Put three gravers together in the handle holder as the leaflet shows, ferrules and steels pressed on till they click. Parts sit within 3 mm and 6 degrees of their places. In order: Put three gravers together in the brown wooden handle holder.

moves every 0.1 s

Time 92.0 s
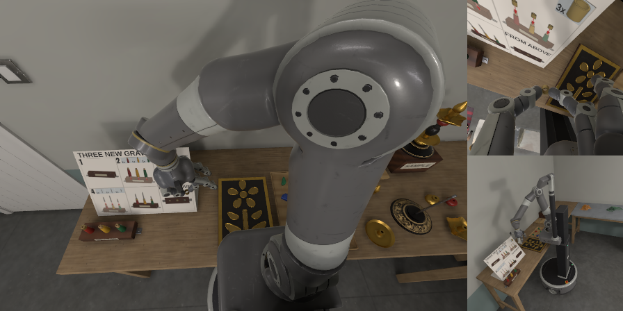C554 R456651319506600502592494539011t500482676i530595677m500517678r470595676e524522285 E494554

R431508481500506501500e464520543
R431509483
R431510483
R431511483
R430511483
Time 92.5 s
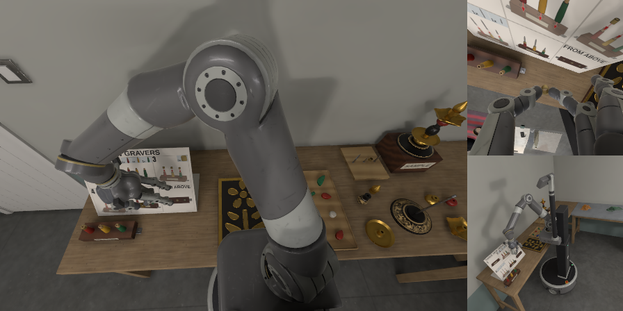C554 R418656309506600501594494534011t500482676i530595677m500517678r470595676e499536302 E494554

R431510484e448536508
R431511484e449539503
R435515485e451540496
R443519487e455540492
R459520491
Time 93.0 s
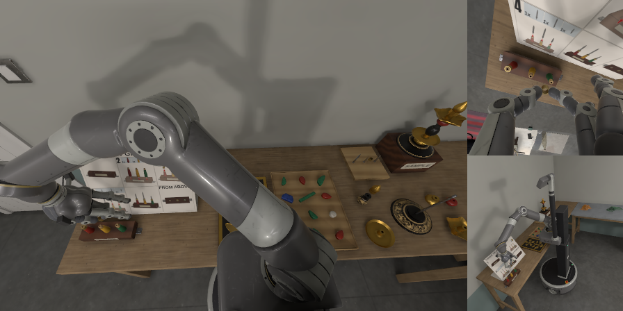C554 R383664300506600501594493534011t500482676i530595677m500517678r470595676e470558302 E494554

R478519497
R492513501
R498505502
R500501501
hold
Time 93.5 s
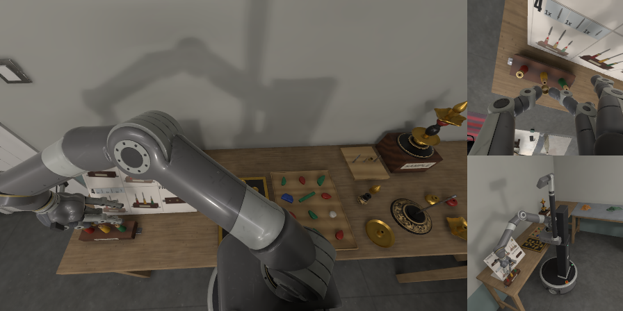C554 R376670298505600502594494534011t500482676i530595677m500517678r470595676e464564301 E494554

hold
hold
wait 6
R500509500
R500518500
R501519500
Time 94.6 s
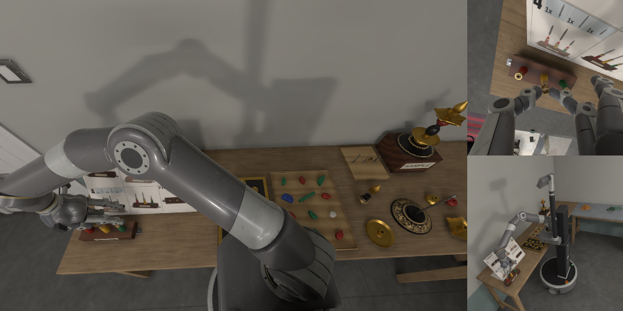C554 R376674299505600502594495534011t500482676i530595677m500517678r470595676e464566301 E494554

R501513500
R501510500
R500508500
R500505500
R500501500
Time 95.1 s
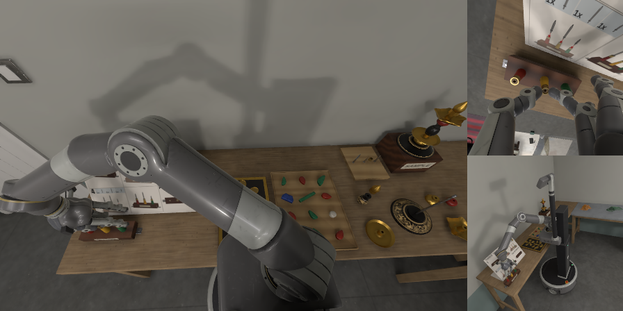C554 R377679299505600502594495534011t500482676i530595677m500517678r470595676e462568302 E494554

hold
hold
Rt500508497i500503499m500488496r500502499
Rt500517493i500506497m500476489r500506497
R500501500t500526487m500463480r500505497
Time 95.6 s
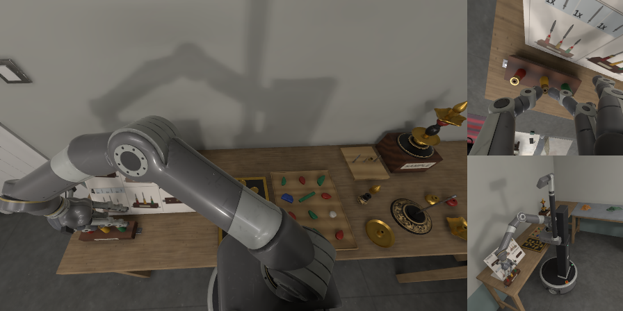C554 R376679299505600502594495534006t500484675i530598675m500513676r470598675e462568302 E494554

R500503500t500527486i500501499m500462478r500502499
R501507500t500521489i500498501m500468482r500498501
R501510500t500519490i500497501
R501512500i500497501m500469482r500497501
R501514500m500468481
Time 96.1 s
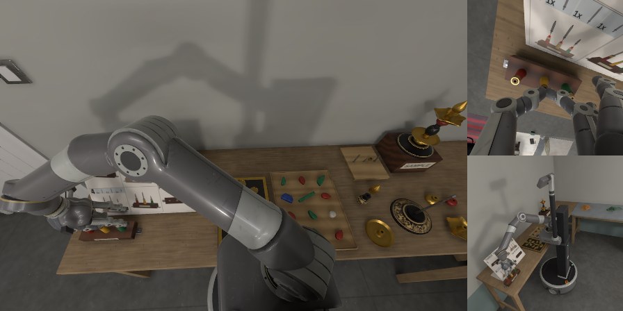C554 R376679299504600502594496534000t500491672i530596675m500509675r470596675e462568302 E494554

R501515500i500498501r500498501
hold
R501516500
hold
Rr500499500
hold
R500514500m500469481
R500507500t500511495i500508496m500479489r500508496
R501498500t500495501i500517491m500499499r500517491
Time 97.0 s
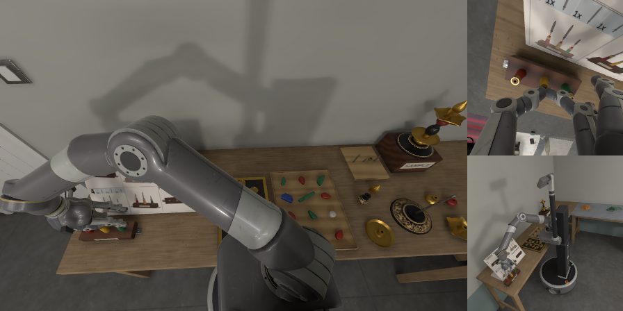C554 R376679299504600502594495534000t500491672i530596676m500509675r470595676e462568302 E494554

R505488501t500484503i500522487m500514503r500523486e506492503
R513479503t500482503i500520487m500517503
R531478508t500486503i500515489r500514490
R549482512i500509492r500509493
R562484515m500502501r500507495e547459511
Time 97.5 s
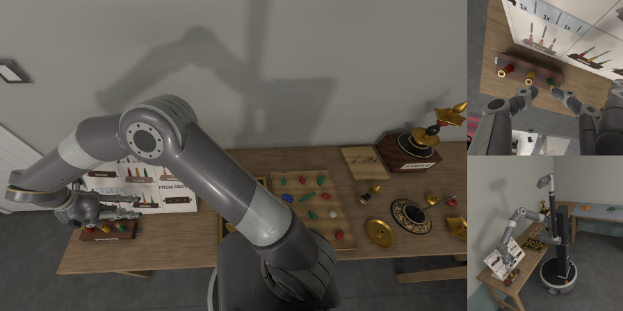C554 R389671302504600502594495534026t500474676i530622659m500524677r470621660e474555305 E494554

R568486517500501499500t500499500i500503497e551461508
R569487517499505499500i500503497e551463502
R569488517499510499500i500503497e550465495
R569488517499513499500i500503497e549468488
R569488517499515499500i500503497e548471482
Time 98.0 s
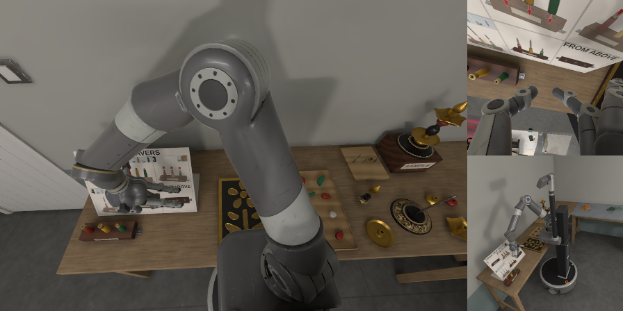C554 R426663311504600501597496522027t500473676i530619662m500524678r470625657e502534303 E494554

R569489517500516498500i500503497e545474477
R569490518500517498500e541477473
R568491519499518499500i500503497
R568492520499519499500i500503497
R568493521500519499500
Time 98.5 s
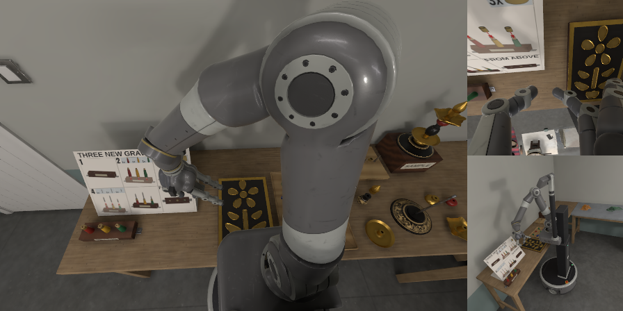C554 R460659320504600500600496493027t500473676i530617664m500524678r470625657e525522287 E494554

R568494522500519499500
R568496522499520499500i500506495
R568497523499520499500i500506495
R567499525500520498500
R567500526500521498500i500505496
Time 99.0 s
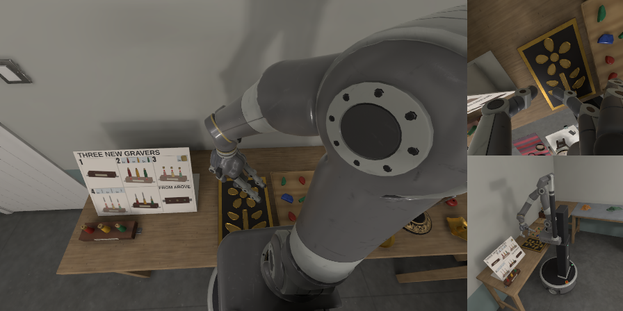C554 R501656334503600498588496453027t500473676i530618663m500524678r470625657e533519273 E494554

R566501527500521499500i500505496
R567503527500521499500i500505496
R567504526500521498500i500504496
R568505526500521498500i500503497
R568506526500522499500
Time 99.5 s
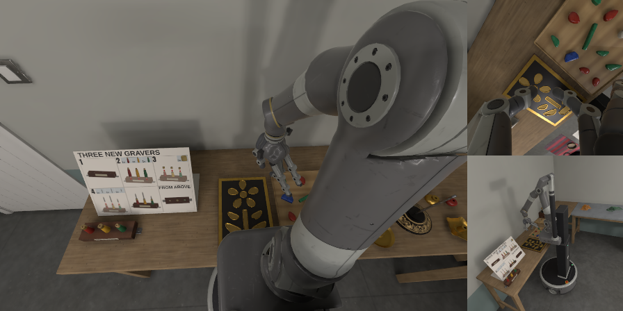C554 R538658348502600495563495422027t500473676i530623658m500524678r470625657e539520281 E494554

R568506525500521499500
R569506524500521498500e524509526
R569507523501521498500
R569508522501520499500
R569509522500519499500
